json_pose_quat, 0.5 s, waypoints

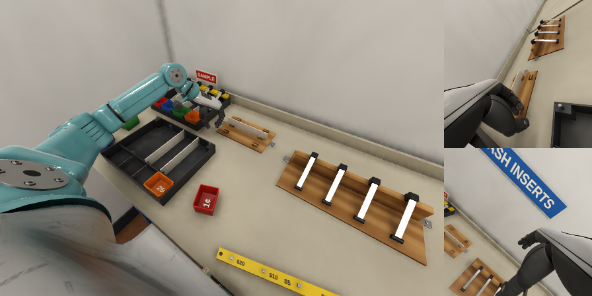R 512 12 487, 0 0 -100, 100 0 0, 96, tips 15 -12 123, 21 106 124, 4 106 125. L 530 372 84, 1 -2 -100, -76 65 -2, 17, tips 15 -31 124, 21 -63 125, 4 -63 125. Base. Camera 139 47 487, 56 40 -72, 58 -81 0
{"right": {"position": [0.512, 0.012, 0.487], "rotation": [0.001, -0.707, -0.707, 0.001], "gripper": 0.096, "thumb": [0.015, -0.012, 0.123], "index": [0.021, 0.106, 0.124], "middle": [0.004, 0.106, 0.125]}, "left": {"position": [0.530, 0.372, 0.084], "rotation": [0.001, -0.419, 0.908, -0.012], "gripper": 0.017, "thumb": [0.015, -0.031, 0.124], "index": [0.021, -0.063, 0.125], "middle": [0.004, -0.063, 0.125]}, "base": [0.000, 0.000, 0.000]}

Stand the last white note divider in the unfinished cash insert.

{"left": {"position": [0.631, 0.302, 0.080], "rotation": [-0.001, -0.667, 0.745, -0.002], "gripper": 0.018, "index": [0.021, -0.062, 0.125]}}
